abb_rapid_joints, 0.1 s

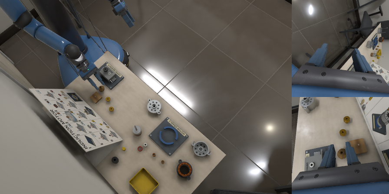R joints -9 -6 93 -16 -41 -158, 550 -185 861, 73 -7 -68, -10 -100 0, 30. L joints -4 -23 120 0 -51 -121, 447 190 929, 71 -5 -70, 56 -56 61, 70. Torso joints 771. Base. Camera 1221 -383 2146, -31 22 -92, 74 67 -9
T_ROB_R: MoveAbsJ [-8.7,-6.4,92.7,-15.9,-41.1,-158.1], vmax, fine, tool0;
T_ROB_R: g_MoveTo 30.0;
T_ROB_L: MoveAbsJ [-3.9,-23.4,119.8,0.2,-51.2,-121.4], vmax, fine, tool0;
T_ROB_L: g_MoveTo 69.8;
Set_torso [771.3];
Set_base [0.0,0.0,0.0];

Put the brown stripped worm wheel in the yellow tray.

T_ROB_R: MoveAbsJ [-8.6,-6.4,91.9,-16.1,-40.4,-157.8], vmax, fine, tool0;
T_ROB_L: MoveAbsJ [-4.0,-23.4,119.8,0.2,-51.3,-121.4], vmax, fine, tool0;
Set_base [-0.2,0.2,0.0];
